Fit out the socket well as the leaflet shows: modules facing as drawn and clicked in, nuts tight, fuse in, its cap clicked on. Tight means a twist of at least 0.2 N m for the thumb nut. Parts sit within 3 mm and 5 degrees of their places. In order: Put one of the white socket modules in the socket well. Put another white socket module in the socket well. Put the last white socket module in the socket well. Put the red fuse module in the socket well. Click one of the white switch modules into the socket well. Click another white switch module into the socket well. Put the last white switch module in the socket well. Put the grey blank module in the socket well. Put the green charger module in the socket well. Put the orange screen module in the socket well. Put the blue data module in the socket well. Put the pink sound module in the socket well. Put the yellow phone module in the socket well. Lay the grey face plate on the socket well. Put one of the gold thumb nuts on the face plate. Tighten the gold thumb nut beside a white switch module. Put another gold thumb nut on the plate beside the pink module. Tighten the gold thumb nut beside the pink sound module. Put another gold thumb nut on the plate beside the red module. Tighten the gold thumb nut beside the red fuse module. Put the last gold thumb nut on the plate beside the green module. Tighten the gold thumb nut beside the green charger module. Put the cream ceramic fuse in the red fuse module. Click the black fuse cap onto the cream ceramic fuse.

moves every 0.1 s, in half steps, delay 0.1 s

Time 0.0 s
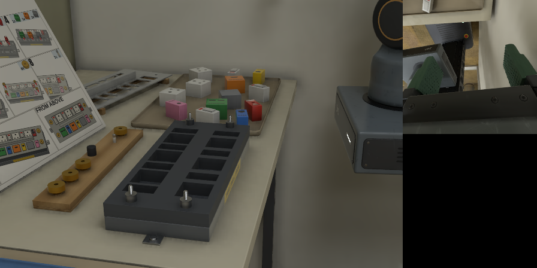C521 R550521589500600501511499599094e598460520

hold
R490508497
R477522491498496500500
R459542484498486500500
R443560479500474500500
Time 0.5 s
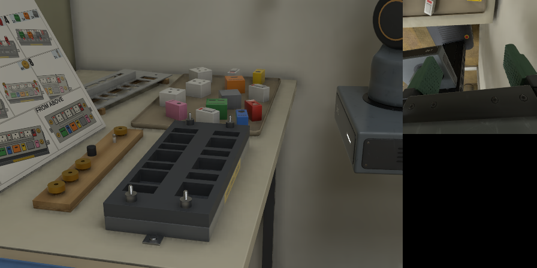C521 R546524588500600500508500600094e597460521

R433570474500462502500
R430572472500452502462
R428572472500446500500
R428572472500446500500
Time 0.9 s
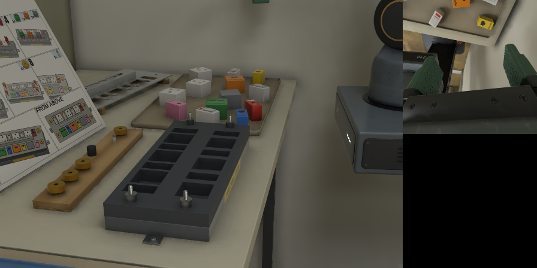C521 R532539582500600500478500598094e590461526

R429572474500446502500
R429572474500446502500
R427572474500446502500
R428574472500444502500
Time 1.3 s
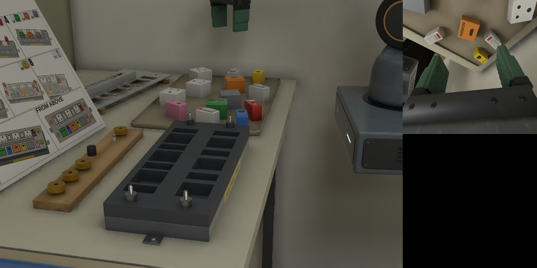C521 R516555576501600500441500581070e579465531

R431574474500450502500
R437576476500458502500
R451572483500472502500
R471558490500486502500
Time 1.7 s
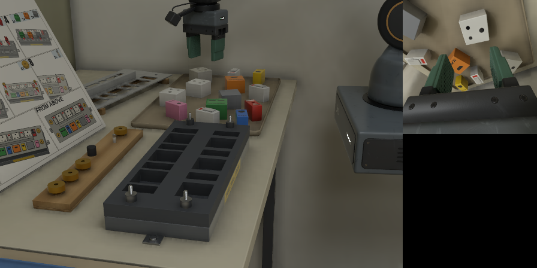C521 R502571571500600500417501556056e565473535

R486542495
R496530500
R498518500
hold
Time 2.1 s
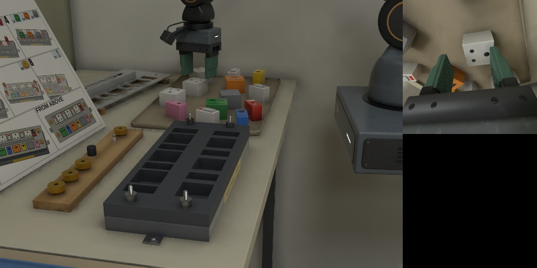C521 R500580570500600500415500553056e558478537

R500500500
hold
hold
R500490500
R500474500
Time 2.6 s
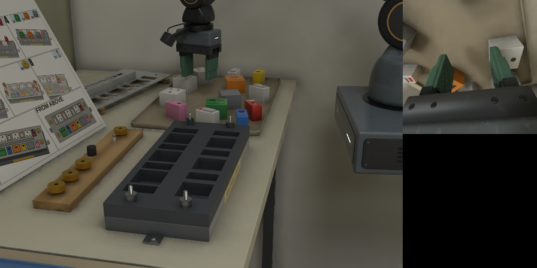C521 R500580570500600500415500553056e558478537

R500454500
R500440500
R500442500
R500456500
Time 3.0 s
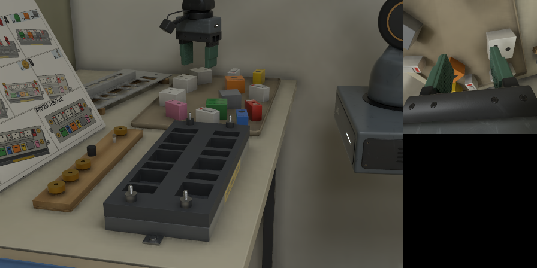C521 R500571570499600500415500553056e562475535

R500470500
R500476500
R500484500
hold
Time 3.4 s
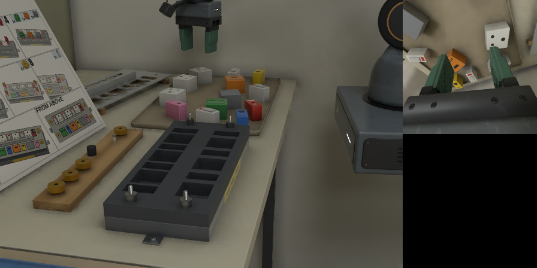C521 R500563569500600500415500553056e565472534

hold
R498504502
R491516511
R483532521
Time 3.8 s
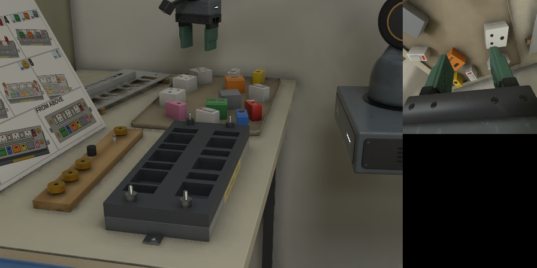C521 R499563570500600500415500553056e565472534

R474550534
R469560542502502500500
R472554536
R478540527
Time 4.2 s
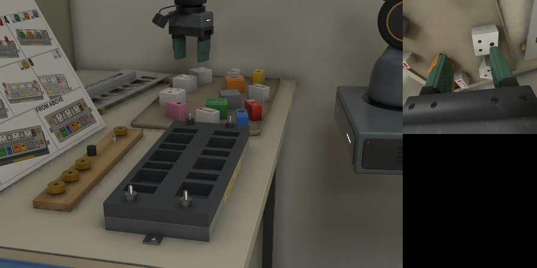C521 R494572576500600500416500554056e557480539

R485528519500500500500
R489520513
R496510506
hold
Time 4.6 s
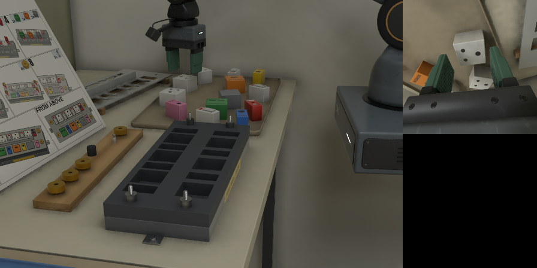C521 R490579581500600500416500554056e552486543

hold
R500514500
R500526500
R502528500
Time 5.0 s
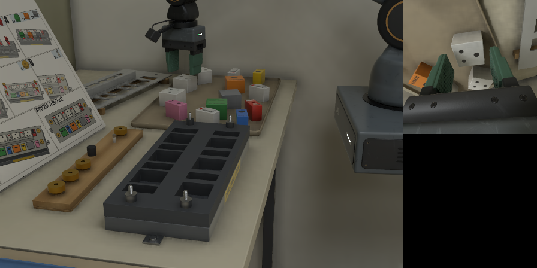C521 R490581581500600500416500554056e552486543

R502522500
R500514500
hold
hold
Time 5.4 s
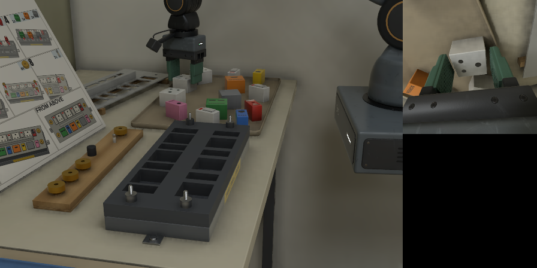C521 R491586581500600500416500554056e550489544

R500498498500500500460
R500498500500500500460
R500500500500500500460
R500500500500500500460
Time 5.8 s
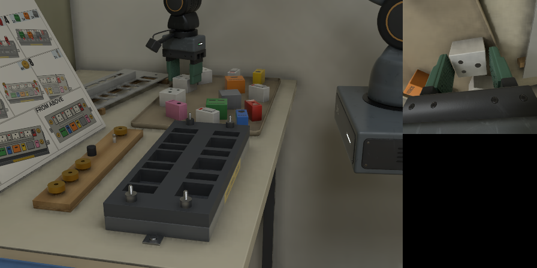C521 R491586581500600500416500554050e550488544

R500500500500500500460
R500500500500500500490
R500500500500500500490
R500500500500500500490
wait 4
R500480500
R500454498
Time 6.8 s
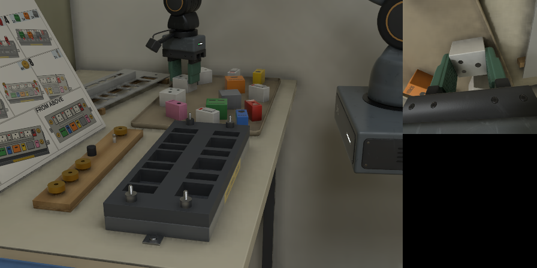C521 R491585581500600500416500554044e550488544

R501428490500498500500
R499416476
R499434446500496500500
R501462414500494500500
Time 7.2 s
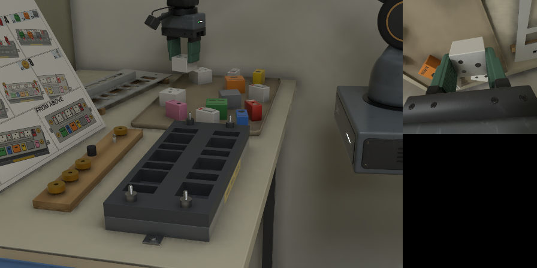C521 R491570577500600500415500553044e555482541

R500484396500492500500
R500494394498490500500
R502500394498490500500
R502502392500490500500
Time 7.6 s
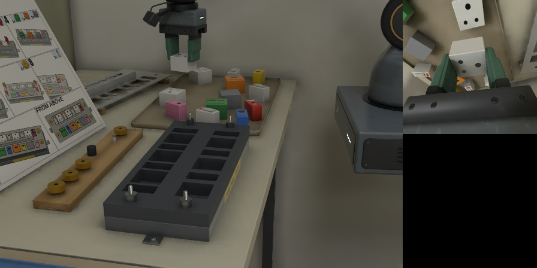C521 R491567555500600500412500547044e559475530

R500500392500488500500
R500500394498488498500
R500500394498490498500
R500500394500490500500
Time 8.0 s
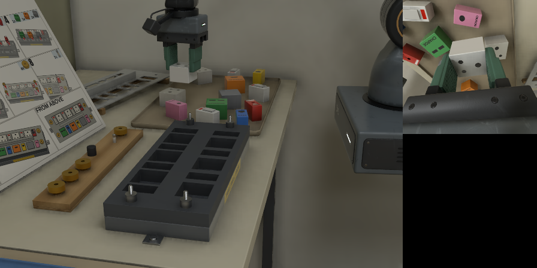C521 R491567532500600500408500540044e561472521

R500500394500488500500
R502500394498488500500
R502500394498488500500
R500500394498490500500
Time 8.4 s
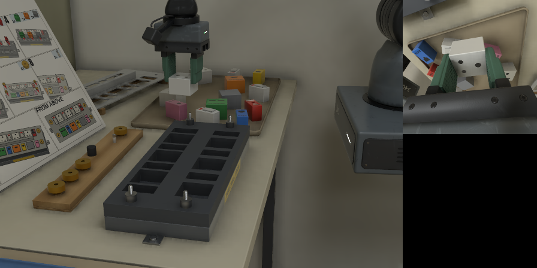C521 R492567509500600501405500532044e562470512

R498500394500490500500
R500500394500490500500
R500500394498492500500
R500506400498494500500
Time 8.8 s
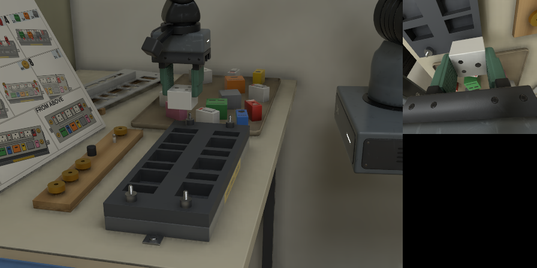C521 R492567485500600501403500525044e562471503

R500516426
R501526454
R499528478
R498524492
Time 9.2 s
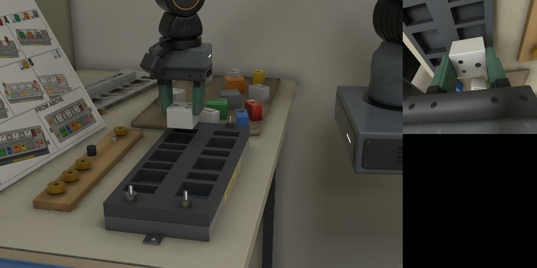C521 R493571471500600500403500523044e559475496

R500512500
R500504502
hold
R500500500
R500500500
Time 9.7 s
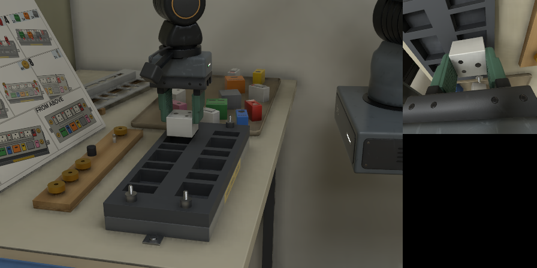C521 R492573471500600500403500523044e558476495

R498502500
R494506500500498500500
R492508500
R492508500
R494508500
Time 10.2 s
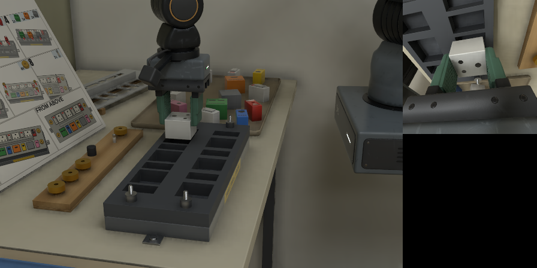C521 R491575470500600500402500522044e557477495

R498510500
R500510500
R500510500
R500510500
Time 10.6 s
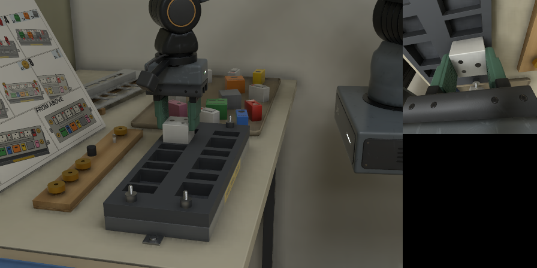C521 R491577470500600500402500522044e555478495

R500510500
R500512500
R500514500
R500514500
